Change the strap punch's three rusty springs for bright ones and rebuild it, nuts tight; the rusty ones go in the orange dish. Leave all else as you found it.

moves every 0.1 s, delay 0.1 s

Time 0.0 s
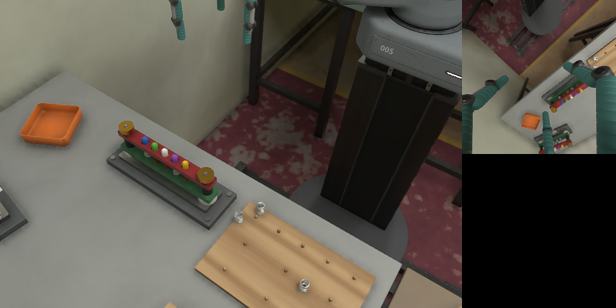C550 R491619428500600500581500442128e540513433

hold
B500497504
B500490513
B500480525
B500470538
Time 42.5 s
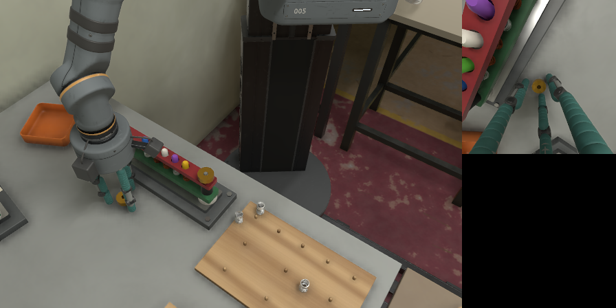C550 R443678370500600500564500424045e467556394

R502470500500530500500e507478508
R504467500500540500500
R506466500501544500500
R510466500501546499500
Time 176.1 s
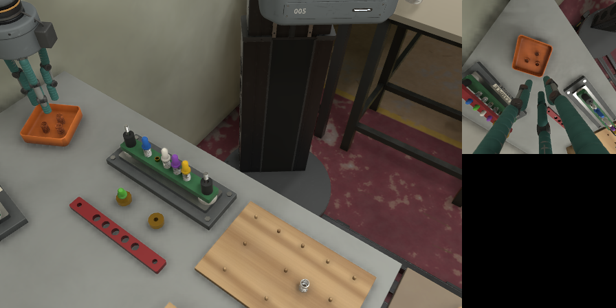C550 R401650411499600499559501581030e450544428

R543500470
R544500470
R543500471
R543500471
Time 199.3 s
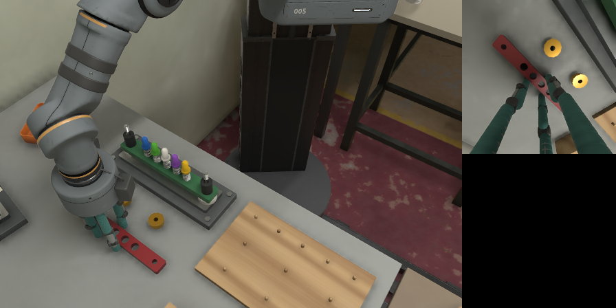C550 R441680349500600500559500581042e471570385

hold
hold
hold
hold
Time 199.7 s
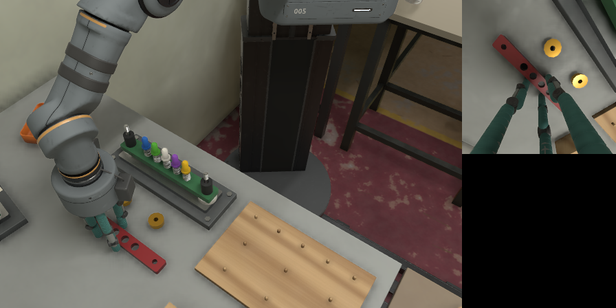C550 R441680349500600500559500581041e471570385

hold
R500493500
R500485500
R501474501
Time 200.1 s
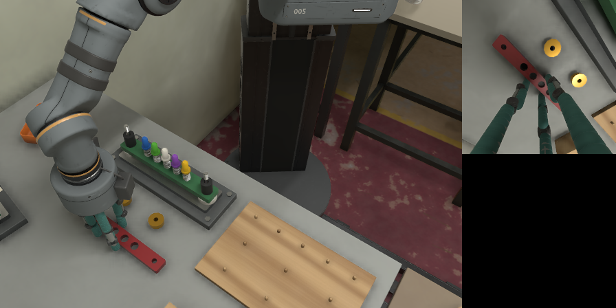C550 R440678349500600500559500581041e471569385

R502465503
R504457505
R507455510
R512459516
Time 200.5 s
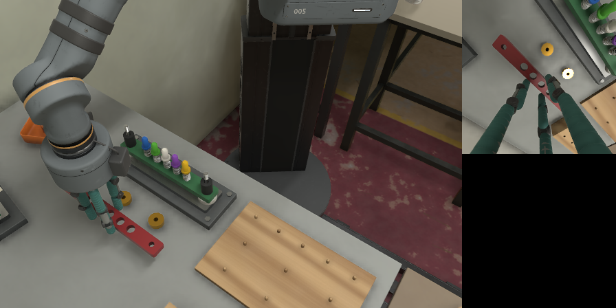C550 R442662351499600499559501581041e473557388

R516466522
R521477529
R525488535
R528495539
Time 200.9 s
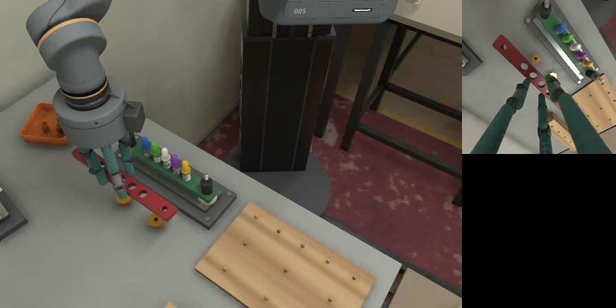C550 R449649361499600499559501581041e479540396

R528498539
R526499536
R522501531
R515505521
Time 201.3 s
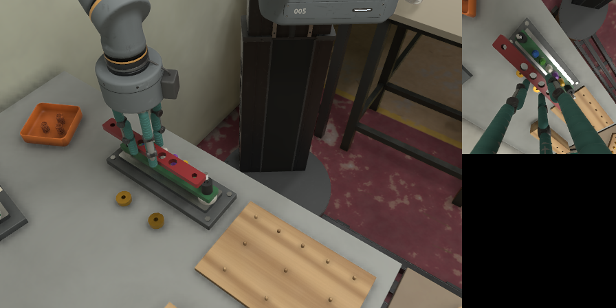C550 R461648377499600499559501581041e485529404

R508507512
R503504505
R501501501
hold
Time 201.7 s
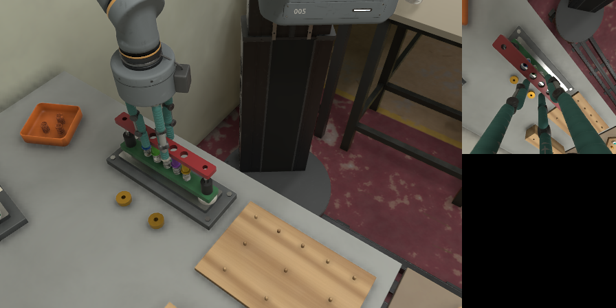C550 R464651382500600500559500581041e486527406

R500500500500499500500
hold
hold
R500502500
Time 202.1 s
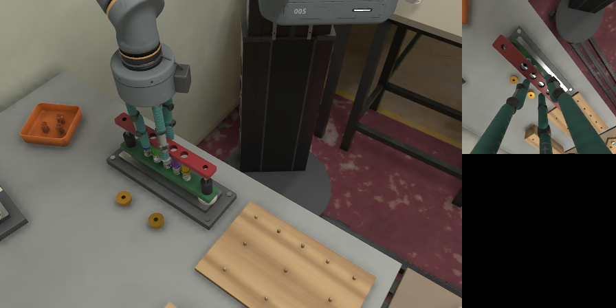C550 R464651382500600500558500581041e486527406

R500506500
R500507499500499500500
R500506499
R500503500
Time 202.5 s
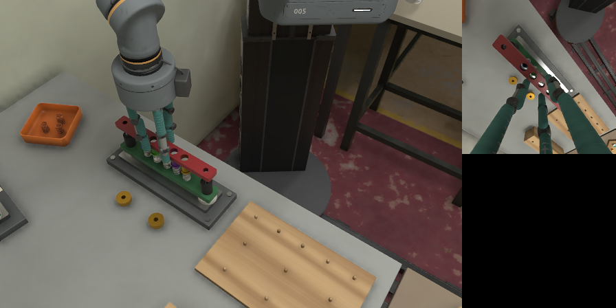C550 R464653382500600500558500582041e485529405

hold
hold
hold
R499504500
R500509500
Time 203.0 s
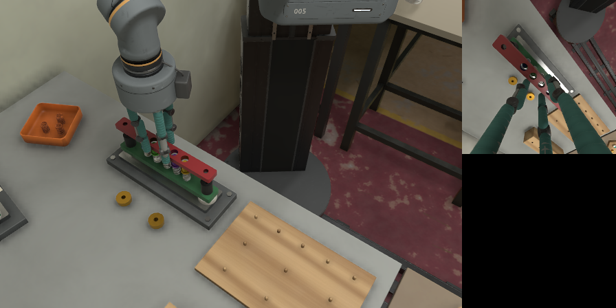C550 R464654382500600500557500582041e485529404

R500509500
R500506500
R500503500
hold
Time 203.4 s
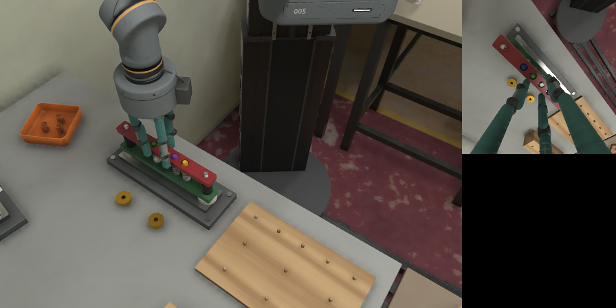C550 R464657382500600500557500582041e483531403

hold
hold
R500501500
R500504500
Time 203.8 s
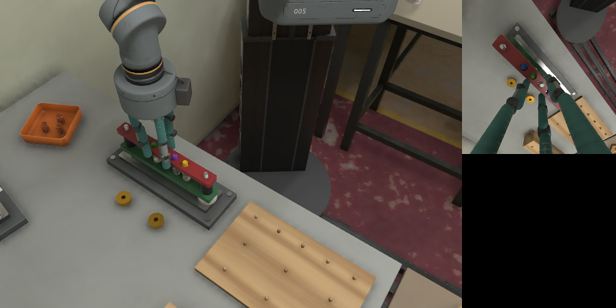C550 R464658382500600500558500582041e483532402

R500505500
R500504500
R500502500
hold
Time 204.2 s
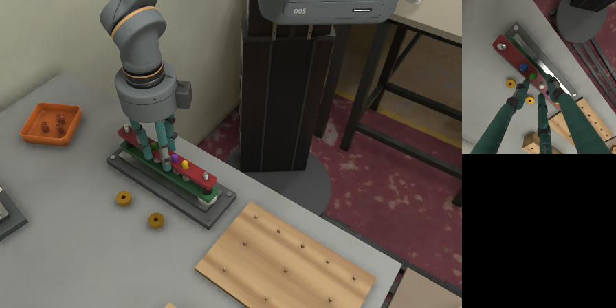C550 R464660382500600500557500582041e482533402

hold
R500502500500500501514
hold
R500501500
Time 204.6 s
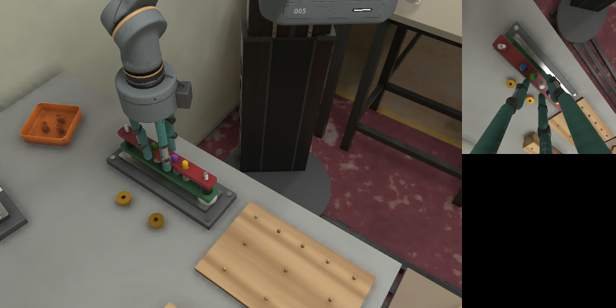C550 R464660382500600500557500582044e482533402

hold
hold
R500500500
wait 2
R500493500
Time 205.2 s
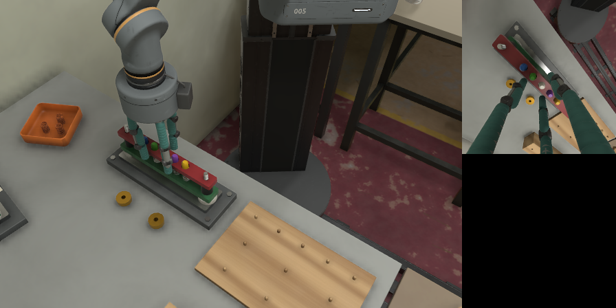C550 R464660382500600500557500582055e482533401

R500485500
R498479499500497499500
R494480497500492499492
R483485491500484500500
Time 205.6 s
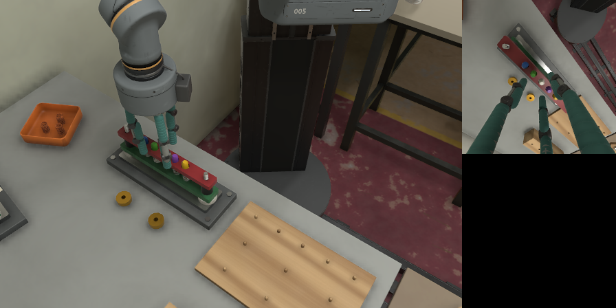C550 R464654382500600500556500583055e484530404

R473493485500478500500
R467500481500475500500
R466507481500474500500
R472520484500473500500
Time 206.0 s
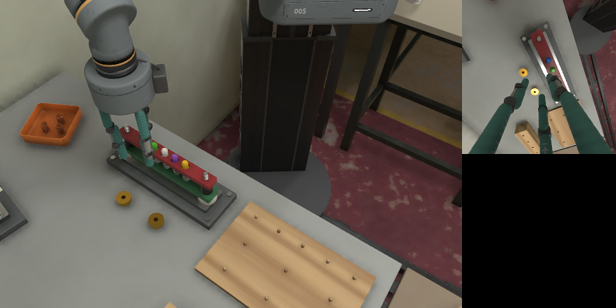C550 R453650376500600500529500596047e480532404

R479532488499472500500
R487539492499472501500
R493539496499474501500
R497530498499480501500
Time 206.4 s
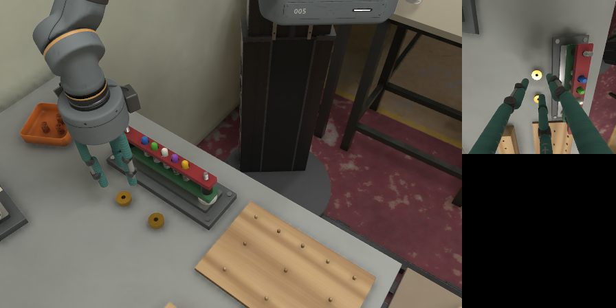C550 R444663370501600501487499599047e470545399

R499520499499487501500
R500509500499494501500
hold
hold
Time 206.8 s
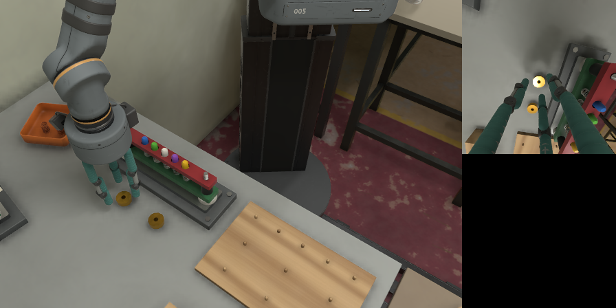C550 R443672370500600501467499594047e468552396

hold
hold
R500506500
R500511500
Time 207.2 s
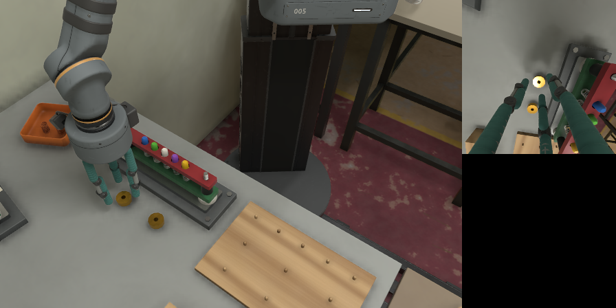C550 R443672370499600500466500594047e468551397

R500512499
R500510499
R501509500
R500508500
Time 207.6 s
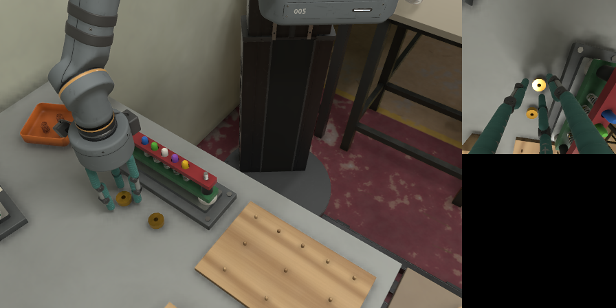C550 R443677370500600500466500594047e467555395

R499506500
hold
R500501500
R500500500500500500474
hold
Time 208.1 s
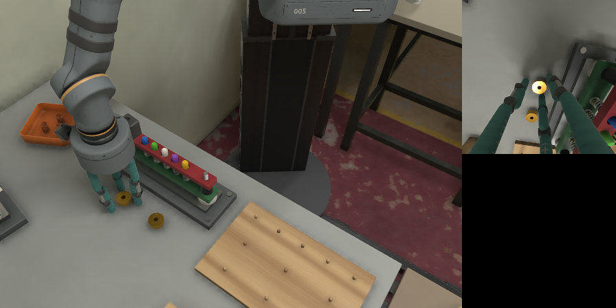C550 R443679370500600500466500594047e466557395

hold
hold
hold
hold
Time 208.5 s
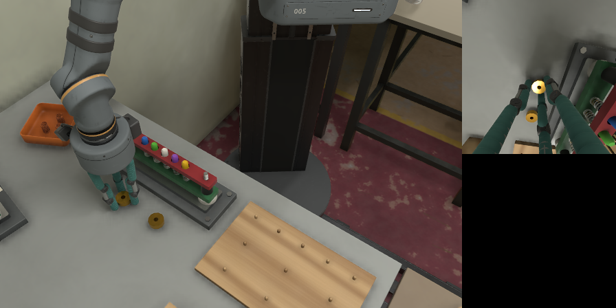C550 R443679370500600500466500594032e466557395

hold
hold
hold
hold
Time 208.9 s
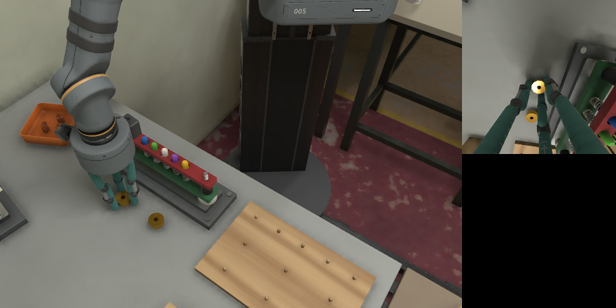C550 R443680370500600500466500594031e466557395

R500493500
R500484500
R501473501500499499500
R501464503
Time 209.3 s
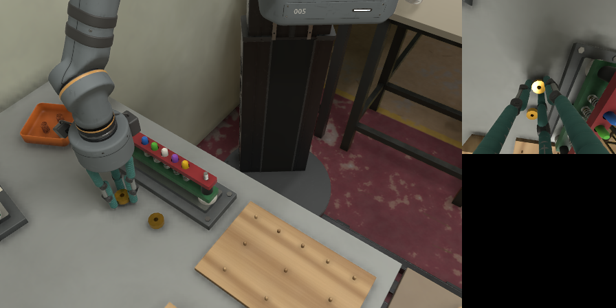C550 R443676370499600500466500594031e467554395

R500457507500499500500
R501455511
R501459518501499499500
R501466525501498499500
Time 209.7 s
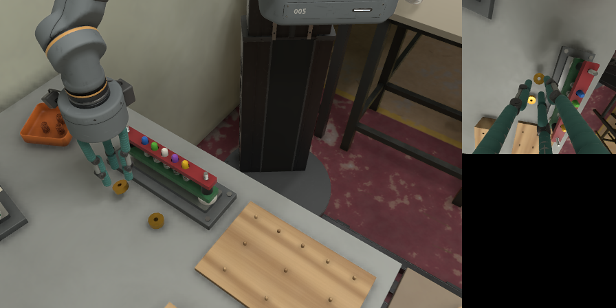C550 R443661372499600499465500594032e471541402

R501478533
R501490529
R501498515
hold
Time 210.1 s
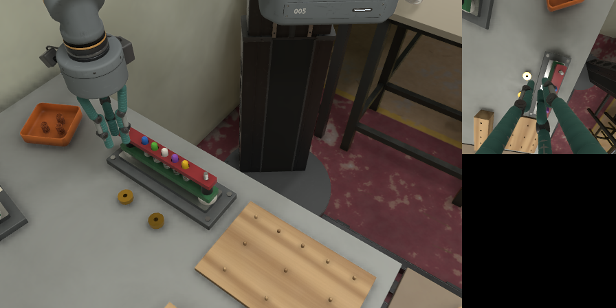C550 R443648385500600499463501593021e473531413

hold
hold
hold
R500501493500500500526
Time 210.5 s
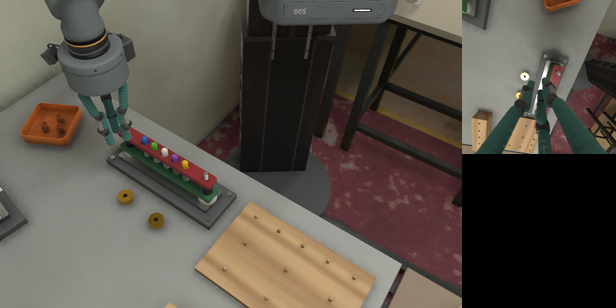C550 R444648385500600500463500593021e473531413

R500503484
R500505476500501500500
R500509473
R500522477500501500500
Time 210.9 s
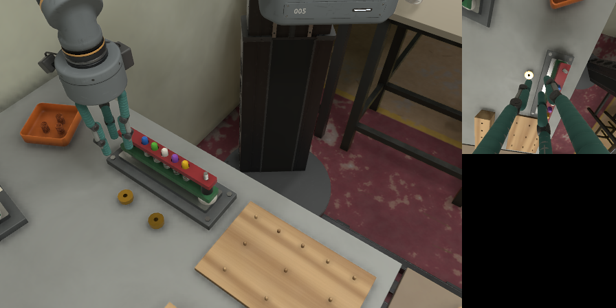C550 R443649381500600500464500593032e473534409

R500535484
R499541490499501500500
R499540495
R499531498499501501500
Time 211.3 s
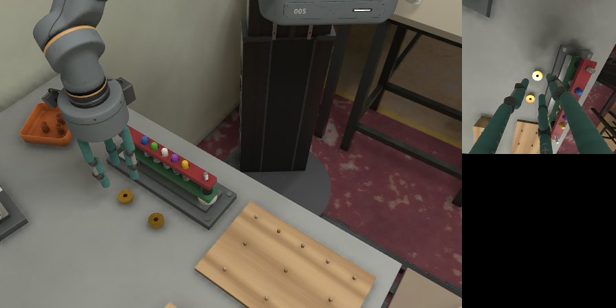C550 R444660372501600501465500594047e470544400

R500520499
R500509500
hold
hold
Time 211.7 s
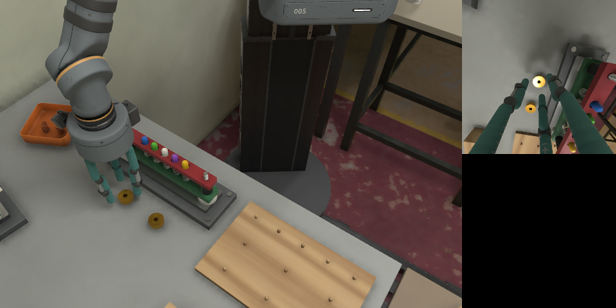C550 R444672371500600500466500594047e467551397

hold
hold
hold
R500505500
R501510500
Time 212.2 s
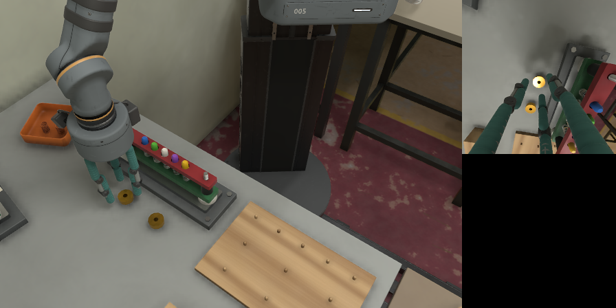C550 R443672371500600500466500594047e467551397

R501512500
R501511500
R500510500
R500508500
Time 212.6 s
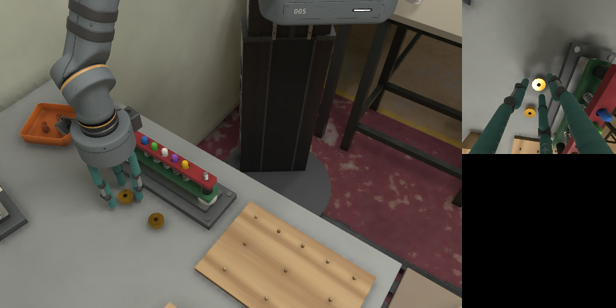C550 R444677371500600500466500594047e466554396

R499505499
R500503500
hold
R500500500
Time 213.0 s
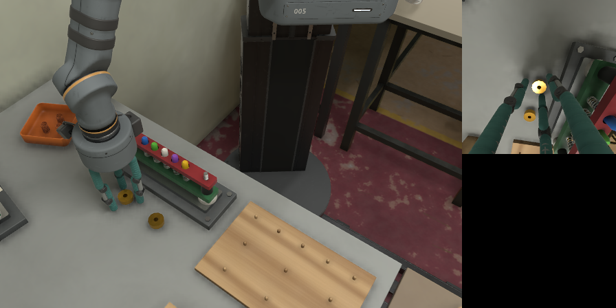C550 R444679371500600500466500594047e466556395

hold
R500500500501500500474
hold
hold
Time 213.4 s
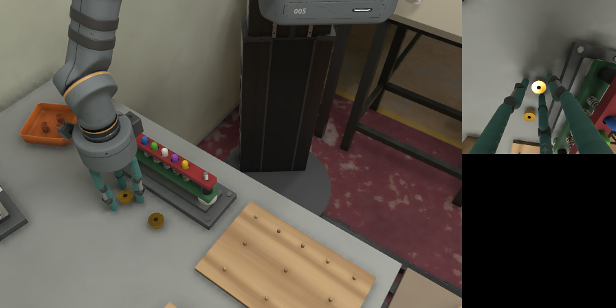C550 R444679371500600500466500594046e466556395

hold
hold
hold
hold
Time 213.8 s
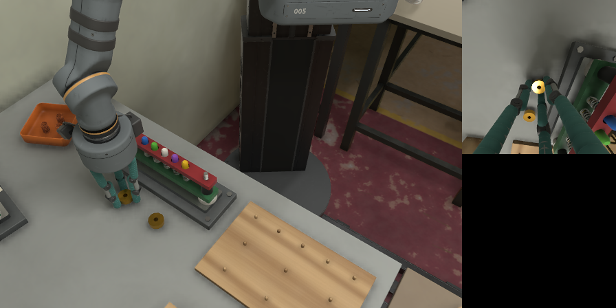C550 R444679371500600500466500594030e466556395

hold
hold
hold
R500493500
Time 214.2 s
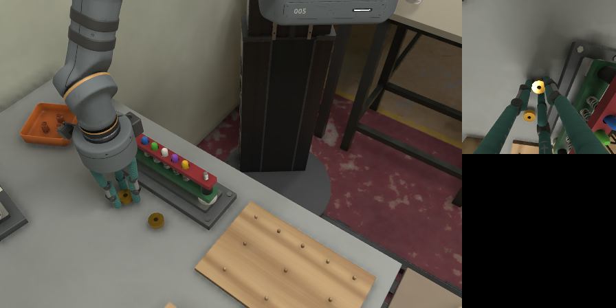C550 R444679371500600500466500594030e466556395

R500485500
R500474501
R500464503
R500457506500499500500
